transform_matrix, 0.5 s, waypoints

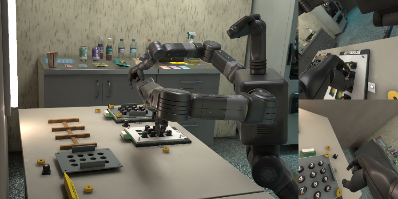R 576 -364 133, -1 0 -100, 91 -42 -2, 18, tips 15 24 124, 16 70 125, 6 44 74, -10 40 66, -22 39 60. L 400 16 42, 0 1 -100, 40 92 1, 11, tips 15 -29 124, 15 -65 125, 7 -45 62, -10 -43 56, -22 -41 51. Base. Camera 273 1536 568, 12 -96 -25, -99 -14 6
right matrix: 0.416 0.909 -0.015 0.576 0.909 -0.416 0.004 -0.364 -0.002 -0.015 -1.000 0.133; gripper: 0.018; thumb: 0.015 0.024 0.124; index: 0.016 0.070 0.125; middle: 0.006 0.044 0.074; ring: -0.010 0.040 0.066; little: -0.022 0.039 0.060
left matrix: -0.917 0.399 0.001 0.400 0.399 0.917 0.007 0.016 0.002 0.007 -1.000 0.042; gripper: 0.011; thumb: 0.015 -0.029 0.124; index: 0.015 -0.065 0.125; middle: 0.007 -0.045 0.062; ring: -0.010 -0.043 0.056; little: -0.022 -0.041 0.051
base: 0.000 0.000 0.000

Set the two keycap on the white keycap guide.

right matrix: 0.763 0.647 -0.004 0.697 0.647 -0.763 0.000 -0.357 -0.003 -0.003 -1.000 0.068; index: 0.015 0.070 0.125; ring: -0.010 0.041 0.066; little: -0.021 0.039 0.060
left matrix: -0.982 0.187 -0.002 0.405 0.187 0.982 0.010 0.048 0.004 0.009 -1.000 0.094; gripper: 0.018; thumb: 0.015 -0.024 0.125; index: 0.015 -0.070 0.126; middle: 0.006 -0.043 0.072; ring: -0.010 -0.041 0.061; little: -0.021 -0.040 0.058
